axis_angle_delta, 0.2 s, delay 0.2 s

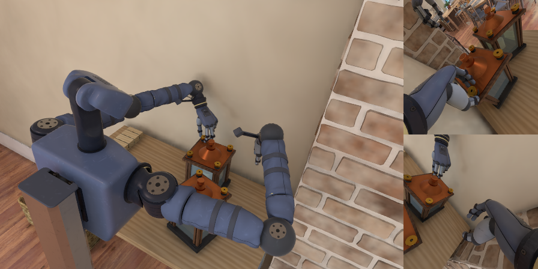R 477 -366 1203, 5 2 -100, 94 34 6, 37, tips 15 21 125, 23 72 125, 6 73 125, -10 40 66, -21 39 59. L 613 -71 1072, -3 -5 -100, 40 91 -5, 31, tips 16 -23 124, 25 -69 125, 5 -70 126, -10 -41 58, -22 -40 53. Base. Camera -450 -607 1994, 71 37 -61, 51 -86 7

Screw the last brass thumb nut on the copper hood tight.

right position: 0.0 0.0 0.0; thumb: 0.0 0.0 0.0; index: 0.0 0.0 0.0; middle: 0.0 0.0 0.0; ring: 0.0 0.0 0.0; little: 0.0 0.0 0.0
left position: 0.1 0.1 0.0; rotation: 0.01 0.00 1.00 5.0; gripper: 3.3; thumb: -0.1 0.1 0.0; index: -0.1 -0.2 0.0; middle: 0.0 -0.1 0.0; ring: 0.0 0.1 0.5; little: 0.0 0.0 0.3
base: 0.0 0.0 0.0
